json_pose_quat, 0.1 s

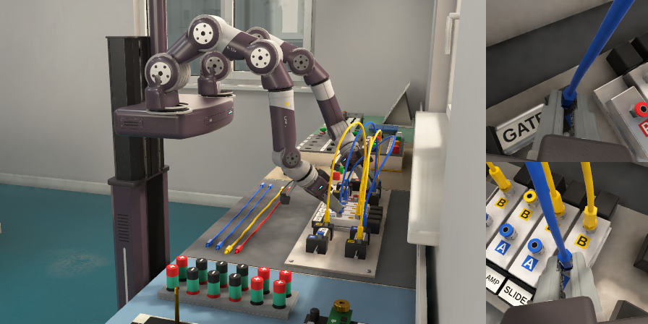R 518 -70 78, 56 43 -71, 61 -79 0, 12. L 595 196 77, 57 -43 -70, -61 -79 -1, 12. Base. Camera 715 -1543 559, -30 92 -23, 95 31 0
{"right": {"position": [0.518, -0.070, 0.078], "rotation": [0.121, -0.875, -0.297, -0.364], "gripper": 0.012}, "left": {"position": [0.595, 0.196, 0.077], "rotation": [0.123, 0.872, -0.298, 0.368], "gripper": 0.012}, "base": [0.000, 0.000, 0.000]}

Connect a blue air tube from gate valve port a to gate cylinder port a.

{"right": {"position": [0.515, -0.071, 0.067], "rotation": [0.118, -0.882, -0.298, -0.346], "gripper": 0.000}, "left": {"position": [0.592, 0.196, 0.067], "rotation": [0.120, 0.878, -0.299, 0.354], "gripper": 0.000}}
